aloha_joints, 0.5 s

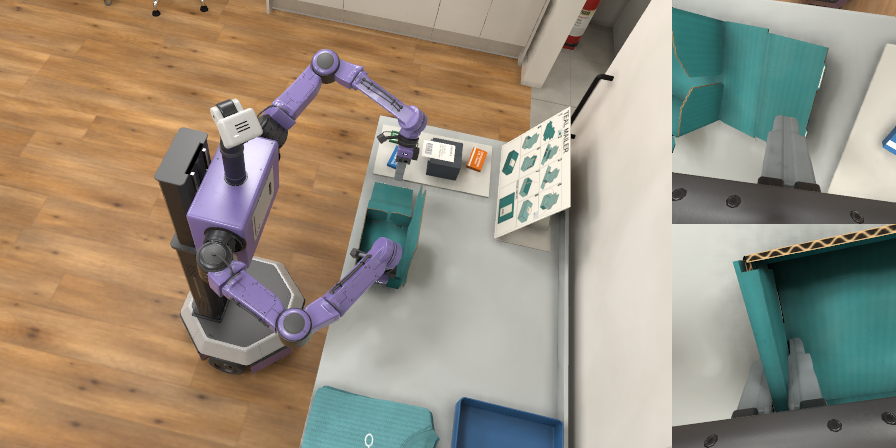R joints 87 30 97 91 -54 -113 95, 524 -80 19, 0 6 -100, -4 100 6, 13. L joints 140 59 36 95 -18 -84 43, 513 292 88, 1 -44 -90, -3 90 -44, 0. Torso joints 663. Base. Camera 480 -900 1630, -7 52 -85, 97 24 7
[2.440, 1.031, 0.636, 1.658, -0.308, -1.473, 0.745, 0.00, 1.515, 0.529, 1.693, 1.588, -0.938, -1.977, 1.662, 0.14, 0.663, 0.000, 0.000, 0.000]

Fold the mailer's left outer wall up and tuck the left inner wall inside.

[2.334, 1.089, 0.629, 1.660, -0.288, -1.351, 0.585, 0.00, 1.452, 0.609, 1.759, 1.627, -0.959, -1.858, 1.563, 0.04, 0.663, 0.000, 0.000, 0.000]
